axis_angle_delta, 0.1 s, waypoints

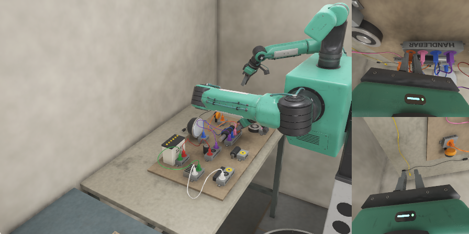R 590 -415 1063, 40 2 -91, -5 100 0, 22. L 474 -150 909, 63 -14 -76, 23 97 1, 11. Base. Camera -200 1155 1740, 58 -67 -46, -78 -63 -6

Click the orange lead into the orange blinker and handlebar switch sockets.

right position: 0.0 0.0 -0.1; rotation: -0.45 -0.89 0.03 0.1
left position: 0.1 0.0 -1.6; rotation: 0.21 0.98 -0.04 0.6; gripper: 0.0
base: 0.0 0.0 0.0
